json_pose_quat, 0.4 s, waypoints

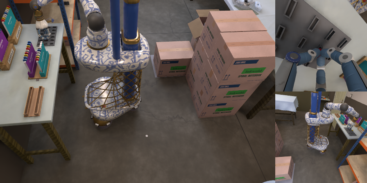R 473 -196 798, -2 20 -98, -11 97 20, 0, tips 0 -10 145, 7 3 145, -7 3 146. Base. Camera -30 1180 1915, -11 -58 -80, -99 11 6
{"arm": {"position": [0.473, -0.196, 0.798], "rotation": [0.006, 0.057, -0.993, -0.099], "gripper": 0.000, "thumb": [0.000, -0.010, 0.145], "index": [0.007, 0.003, 0.145], "middle": [-0.007, 0.003, 0.146]}, "base": [0.000, 0.000, 0.000]}

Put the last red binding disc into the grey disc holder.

{"arm": {"position": [0.473, -0.196, 0.794], "gripper": 0.014, "thumb": [0.001, 0.014, 0.129], "index": [-0.006, -0.014, 0.133], "middle": [0.004, -0.015, 0.134]}}
